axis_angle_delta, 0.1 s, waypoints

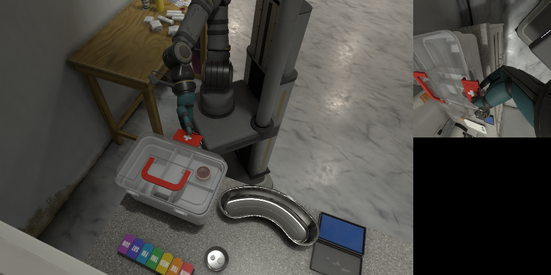R 263 283 127, 14 99 0, 0 0 -100, 11, tips 13 22 105, 13 55 106, 5 36 62. Camera 381 700 699, -22 -55 -80, -92 38 -1

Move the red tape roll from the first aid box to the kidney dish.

position: 0.4 0.3 0.1; rotation: 0.45 -0.13 -0.88 0.1; gripper: 0.1; thumb: -0.1 0.6 0.0; index: 0.0 -0.9 0.0; middle: 0.0 0.0 0.0
